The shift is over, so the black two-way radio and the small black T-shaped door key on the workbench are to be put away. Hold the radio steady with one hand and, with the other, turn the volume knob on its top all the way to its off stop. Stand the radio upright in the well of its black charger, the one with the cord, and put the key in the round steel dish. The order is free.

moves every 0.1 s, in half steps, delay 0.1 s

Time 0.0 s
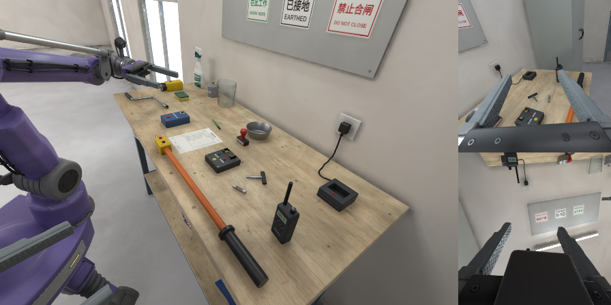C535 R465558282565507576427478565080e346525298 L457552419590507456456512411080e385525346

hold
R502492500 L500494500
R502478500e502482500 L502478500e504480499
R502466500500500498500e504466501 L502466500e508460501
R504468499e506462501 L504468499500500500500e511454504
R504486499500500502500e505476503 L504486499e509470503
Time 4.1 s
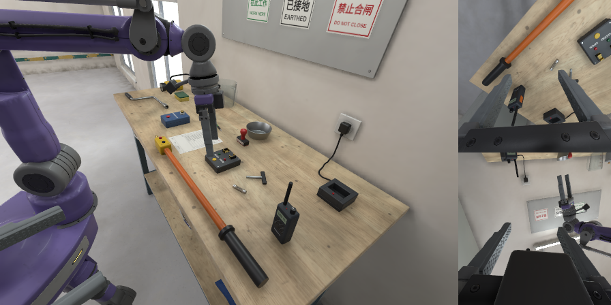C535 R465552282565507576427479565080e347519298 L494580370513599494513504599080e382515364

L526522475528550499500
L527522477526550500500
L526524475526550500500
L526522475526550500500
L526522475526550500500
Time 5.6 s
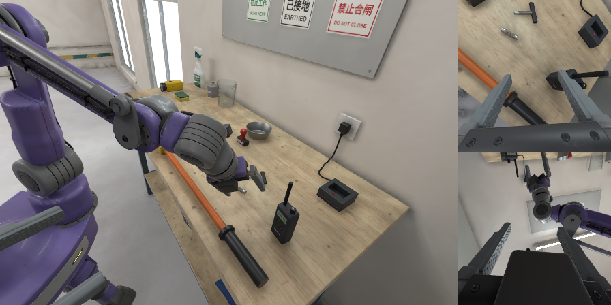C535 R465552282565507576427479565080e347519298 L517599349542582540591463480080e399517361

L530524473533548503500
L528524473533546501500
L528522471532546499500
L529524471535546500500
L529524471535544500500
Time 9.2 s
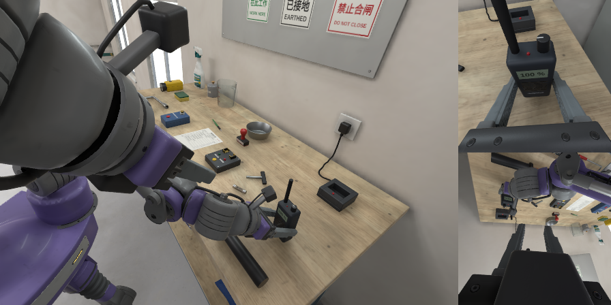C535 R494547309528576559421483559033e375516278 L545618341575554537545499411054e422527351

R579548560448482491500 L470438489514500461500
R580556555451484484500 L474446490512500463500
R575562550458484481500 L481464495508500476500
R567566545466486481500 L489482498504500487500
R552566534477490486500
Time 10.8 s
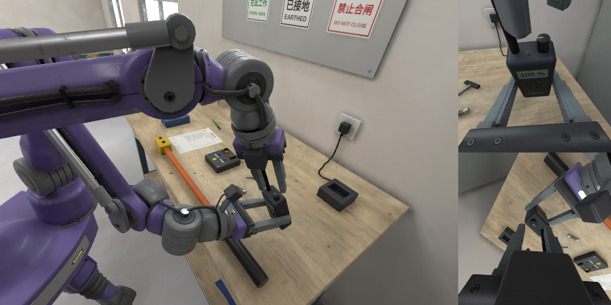C535 R527579332535593512412529538033e407528291 L537602338588523542544494410054e417525350

R504508501
R506514501
R508520501
R508522501
R508520501
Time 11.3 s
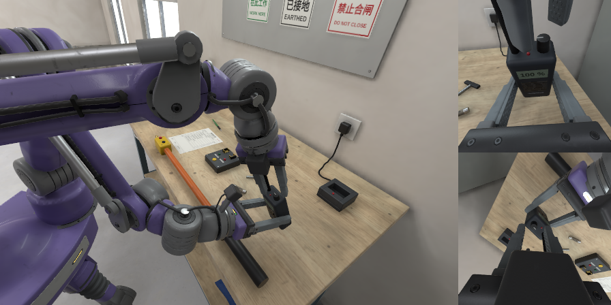C535 R529582332535593512412529538033e408528291 L537602338588523542544494410054e417525350

R508516501
R504512501
R502506502
hold
hold
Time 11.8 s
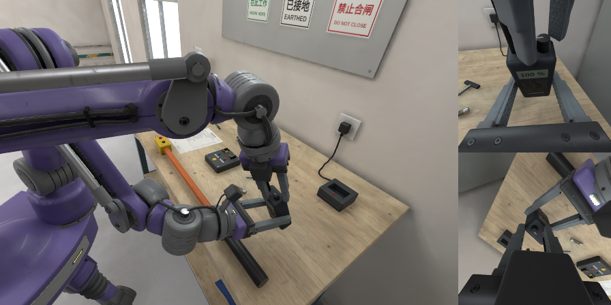C535 R531586332535593512412529538033e410529292 L537602338588523542544494410054e417525350

R498500500500500500468
hold
hold
hold
hold
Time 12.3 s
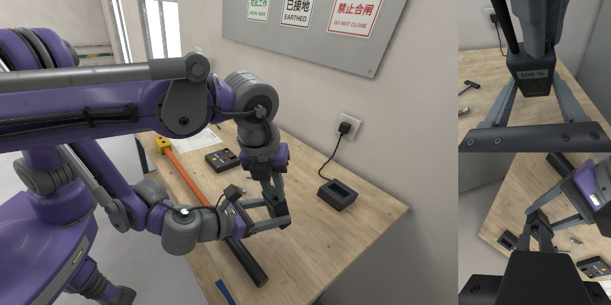C535 R531586332536593512412529538013e410529292 L537602338588523542544494410054e417525350

hold
R500500500498498500500
R500500500494484499500
R500500500487468496500
R498500500483452495500
R498500500479440493500
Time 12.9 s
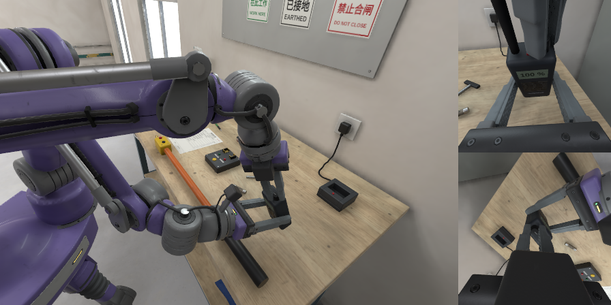C535 R531586332535593512408533521013e410530292 L537602338588523542544494410054e417525350

R500500500474434492500
R500500500474434492500
R500500500474434492500
R498500500474432490500
R498500500474432490500
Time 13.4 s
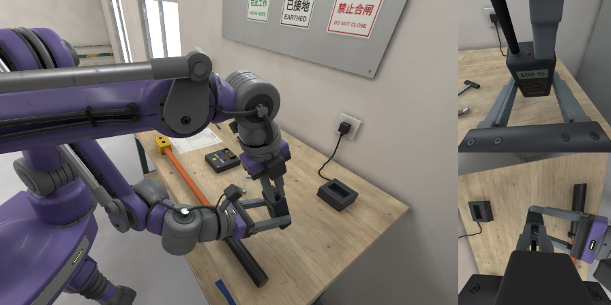C535 R531586332535593512418537455013e410530292 L537602338588523541544494410054e417525350

R500500500476436492500
R500500500479442493500
R500500500481448493500
R498500500483456495500
R498500500487464496500
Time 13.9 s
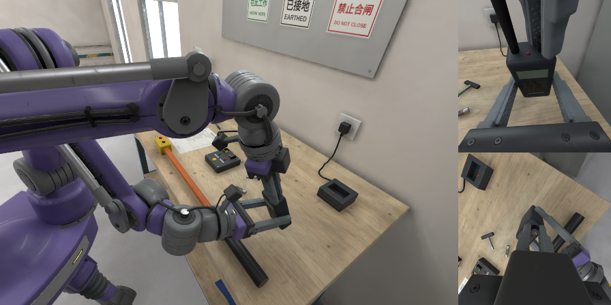C535 R531586332535593512459527413013e410530292 L537602338588523542544494410054e417525350

R500500500489472498500
R500500500493480497500
R500500500496490499500
hold
hold
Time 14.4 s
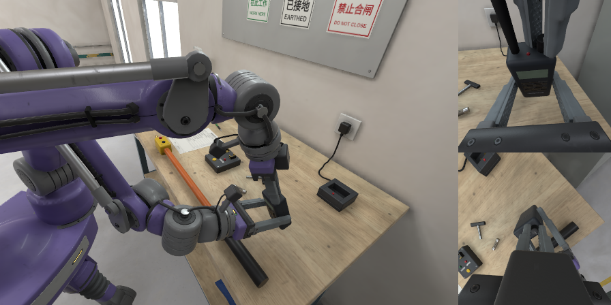C535 R531586332535593512477521405013e410530292 L537602338588523542544494410054e417525350

R500500500500500500519
hold
hold
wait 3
R498498500
R498496500
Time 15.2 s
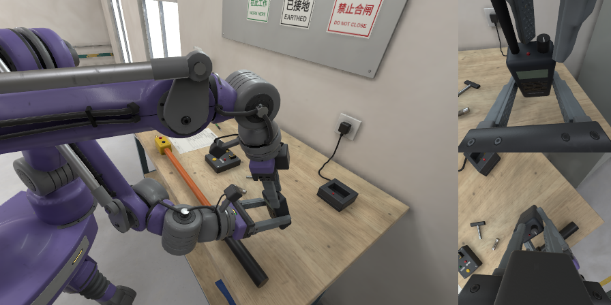C535 R531586332535593512477521405032e410530292 L537602338588523542544494410054e417525350

R498492498
R493480497
R487466496
R476448492
R469434487500500498500
